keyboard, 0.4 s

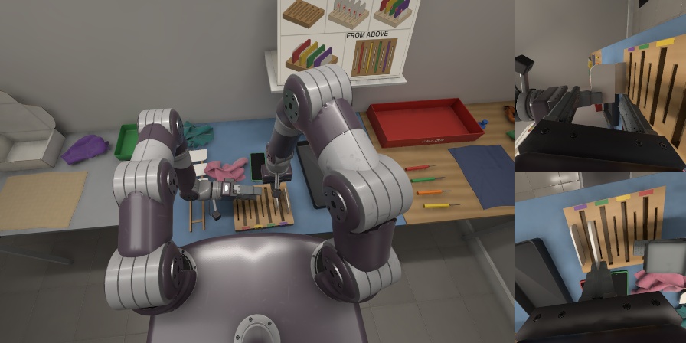R 63 741 363, 0 100 1, -99 0 -12, 3. L -5 735 329, 98 21 2, -21 96 20, 72. Base. Head -3 60. Camera 1672, 0 87 50, 100 0 0

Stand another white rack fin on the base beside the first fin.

R> f37 x3 L> a20 f5 w6 i9 e7 j11
